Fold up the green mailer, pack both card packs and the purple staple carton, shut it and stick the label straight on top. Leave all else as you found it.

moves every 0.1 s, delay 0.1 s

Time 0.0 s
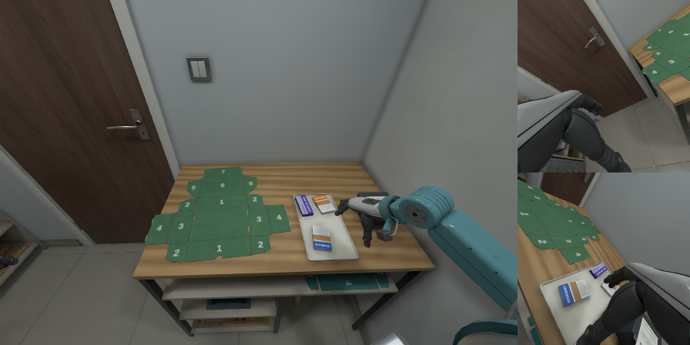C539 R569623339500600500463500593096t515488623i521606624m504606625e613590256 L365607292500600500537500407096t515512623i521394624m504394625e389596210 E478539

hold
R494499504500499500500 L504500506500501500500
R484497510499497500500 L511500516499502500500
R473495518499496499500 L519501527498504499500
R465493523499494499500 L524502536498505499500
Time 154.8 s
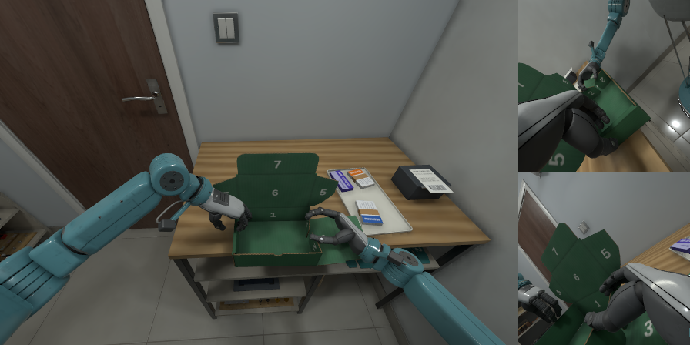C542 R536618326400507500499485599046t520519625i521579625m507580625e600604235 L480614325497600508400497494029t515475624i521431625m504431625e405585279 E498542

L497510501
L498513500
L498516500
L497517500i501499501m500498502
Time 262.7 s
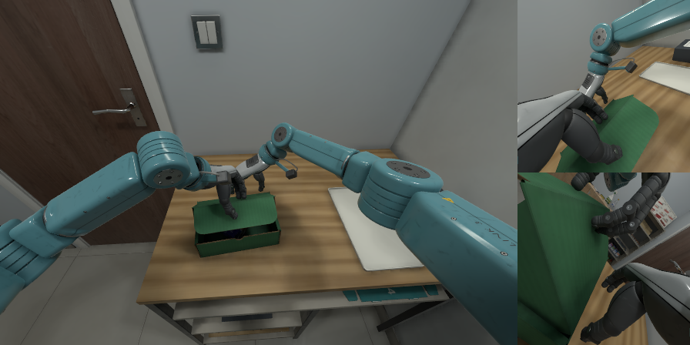C542 R489618362492599509401493487078t515500625i521593625m504593625e554559305 L486595328532593483481488403053t515488624i521421625m504419626e403574286 E498542

R498504497
R496508493
R495510492
R495508493 L500501499501500500500
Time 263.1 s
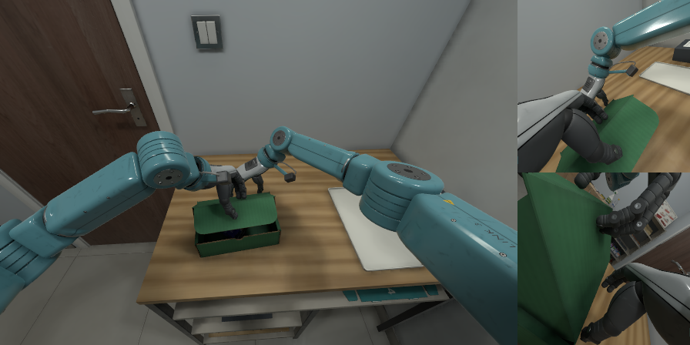C542 R488620360492599510401493487078t515500625i521593625m504593625e555560305 L486595328532593483481488403053t515488624i521421625m504419626e403574286 E498542

R496505496 L500505496506500500500
L500510493512500500500
L500513494516500500500
Ri501501500 L500513498517501499500
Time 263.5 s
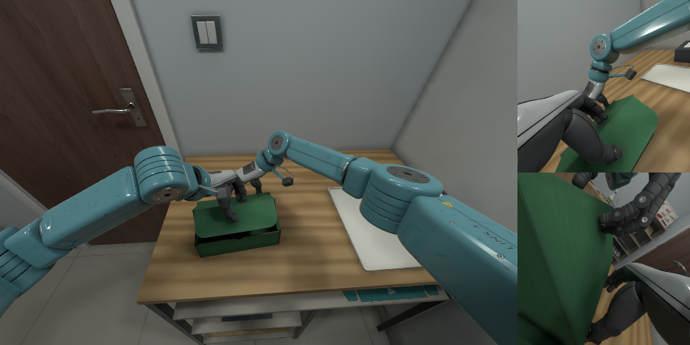C542 R487621359491599510401493488078t514500625i521593625m504593625e555562304 L486597327532595493481500402052t515488624i521421625m504419626e401576283 E498542

Rt501501500 L499513502515501499500t500499500i500501500m500501500
L498514505512500499500
Rt502501500 L498513508507500500500t499501500i500496500m500498500
L498513511
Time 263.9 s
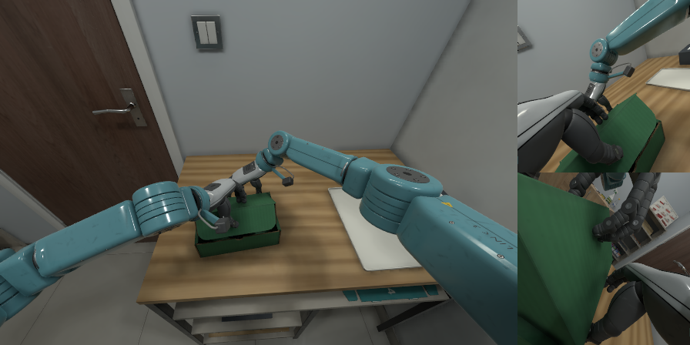C542 R487621359491599509401493488078t514500625i521593625m504593625e555562304 L486602329533594511480518404053t516489624i521422625m504420626e398582277 E498542

L498512513499500500500
L497511512497499500500
L498507509t497496500
Rt503500500 Lt497494500
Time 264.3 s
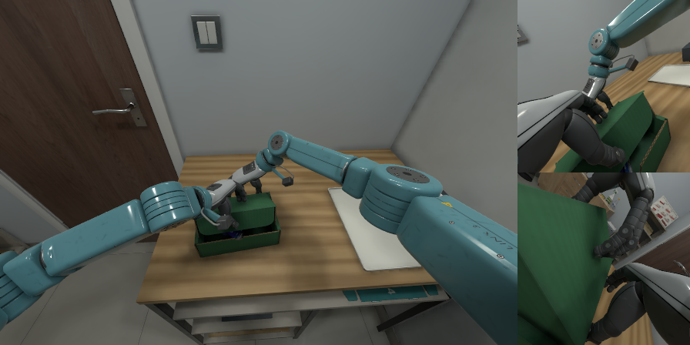C542 R487621359491599509401493488077t514501624i521593625m504593625e555562304 L486606332533594509480516403061t517494624i521418625m504418626e399583276 E498542

hold
Lt496492500
Ri501501500 Lt496492500
Lt496491500
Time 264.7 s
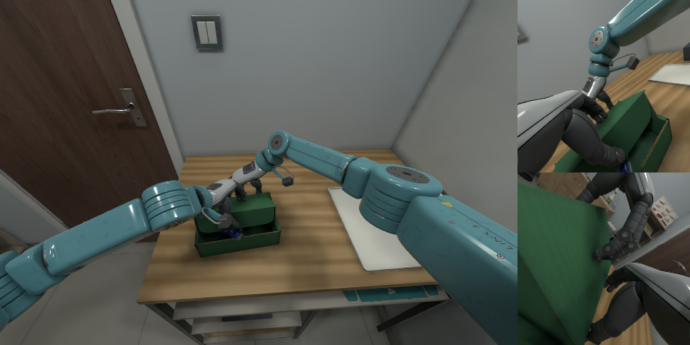C542 R487621359491599509401493488077t515501624i521593625m504593625e555562304 L486606333533594509480516403060t516493624i521418625m504418626e399583277 E498542

hold
Lt497492499
Ri501500500
Rt503499500
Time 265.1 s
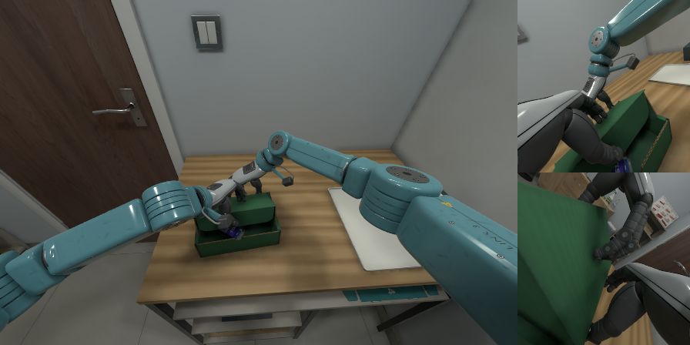C542 R487621359491599509401493488078t515501624i521594625m504593625e555562304 L486606333533594509480516403057t515489624i521418625m504417626e399583277 E498542

Lt498494500
hold
L499503501503500500500t498495500e496499498
Ri501500500 L499508497508501499500m500499499
